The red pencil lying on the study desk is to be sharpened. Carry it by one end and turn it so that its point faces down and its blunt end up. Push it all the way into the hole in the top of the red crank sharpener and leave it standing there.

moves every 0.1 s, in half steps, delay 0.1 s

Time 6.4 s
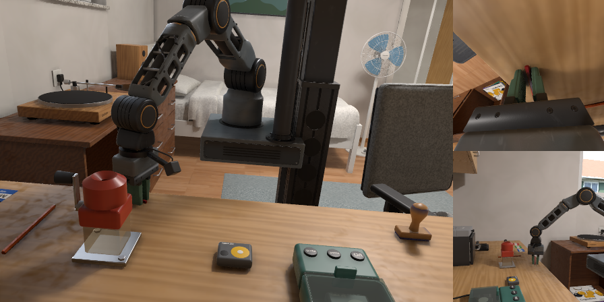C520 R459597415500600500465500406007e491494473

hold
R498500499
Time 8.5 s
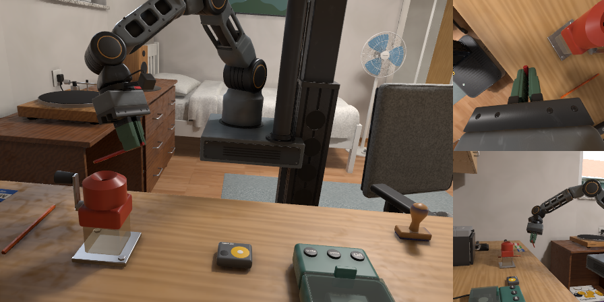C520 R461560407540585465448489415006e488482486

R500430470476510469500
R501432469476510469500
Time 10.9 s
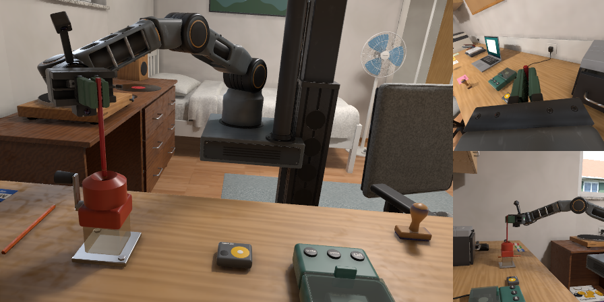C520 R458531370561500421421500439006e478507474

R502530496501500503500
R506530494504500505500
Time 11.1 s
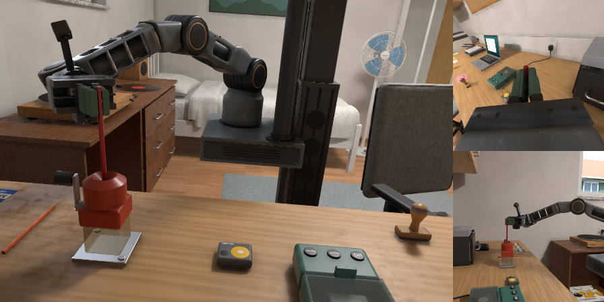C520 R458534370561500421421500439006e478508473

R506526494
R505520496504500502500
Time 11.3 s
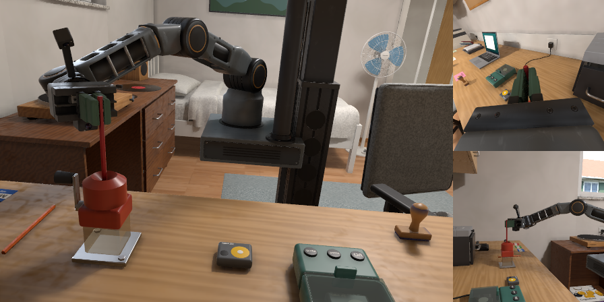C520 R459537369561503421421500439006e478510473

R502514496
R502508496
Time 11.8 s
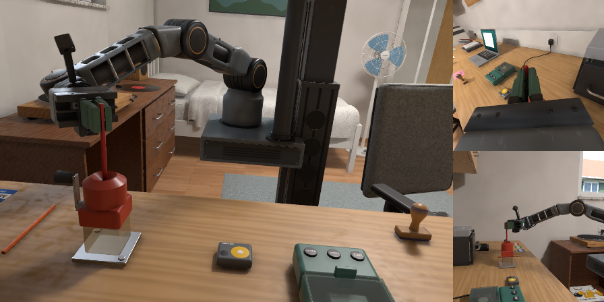C520 R459539369561504421421500439006e478510472

R501506498500500500520
hold
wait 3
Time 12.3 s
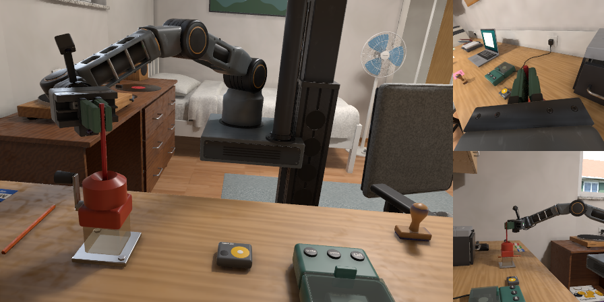C520 R459540369561504421421500439014e478511472

hold
hold
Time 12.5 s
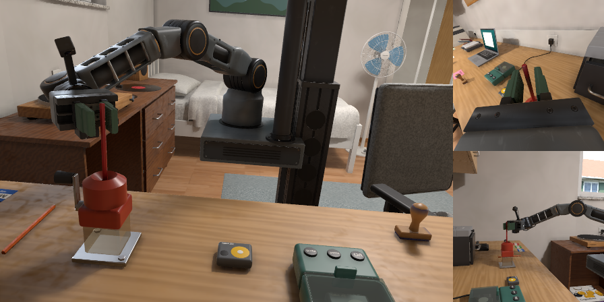C520 R459540369561504421421500439026e478511472

hold
R493496508500500500524
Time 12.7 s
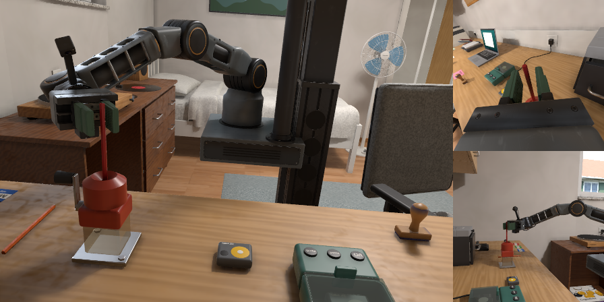C520 R459540369561504421421500439026e478511472

R484492521
R469486540500500500540
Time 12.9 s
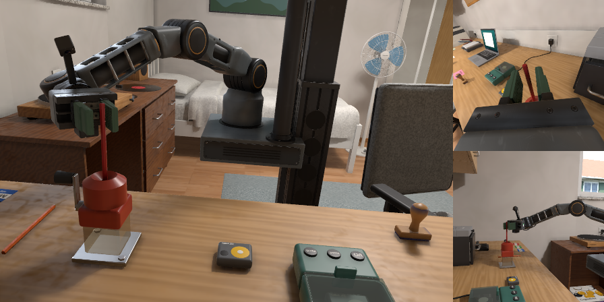C520 R458539370561504421421500439026e477510473

R456478560500500500540
R447472572500500500540
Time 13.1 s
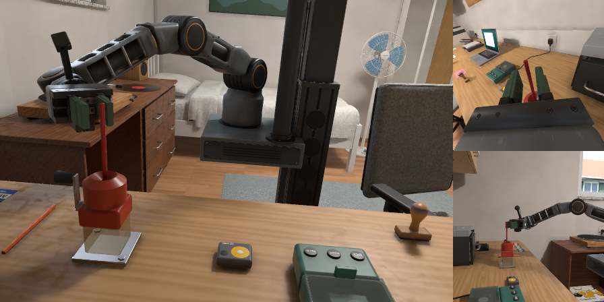C520 R455538374561504421421500439029e476508474

R449472568500500500540
R463480548500500500540
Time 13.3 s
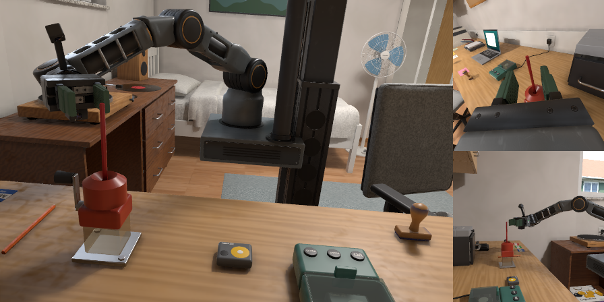C520 R449535382561504421421500439047e474504478

R482490524500498500540
R496496507500498500534
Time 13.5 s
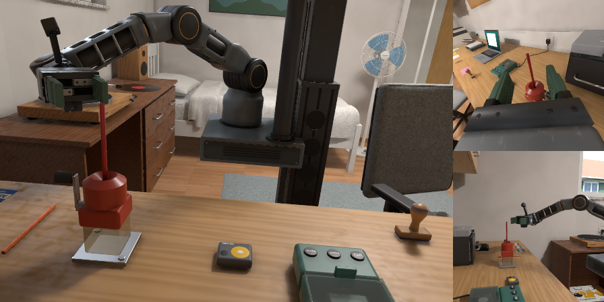C520 R445533386561504421420500439065e472502481

hold
hold
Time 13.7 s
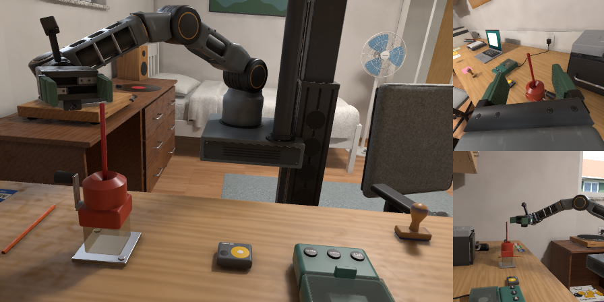C520 R445532387561504421421500439083e472502482

hold
hold
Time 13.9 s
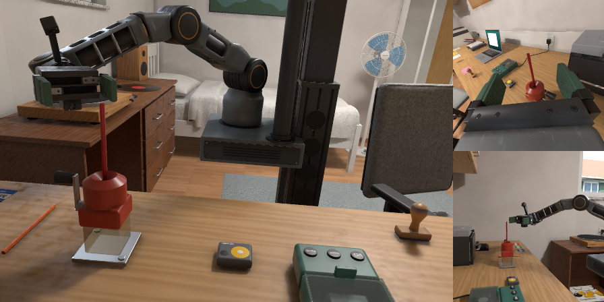C520 R445532387561504421421500439094e472502482

hold
hold
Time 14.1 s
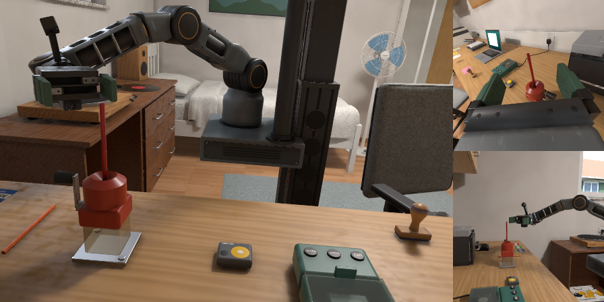C520 R445533387561504421421500439094e472502482

R500500500
hold
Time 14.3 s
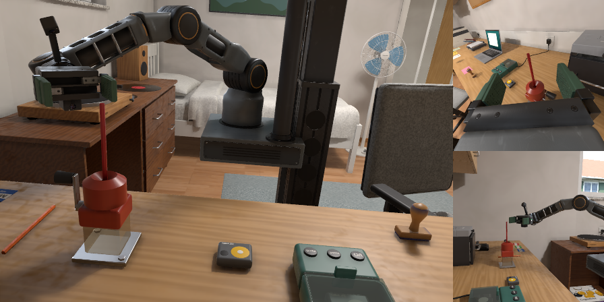C520 R445533387561504421421500439094e472502482

hold
hold
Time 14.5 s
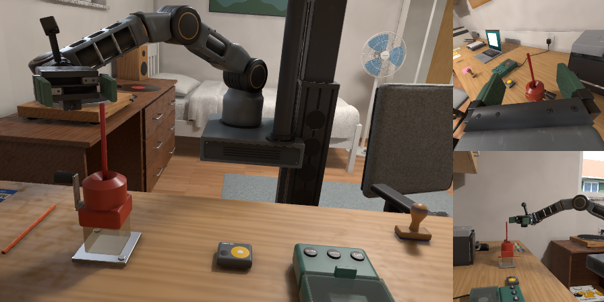C520 R445533386561504421421500439094e472502482

done
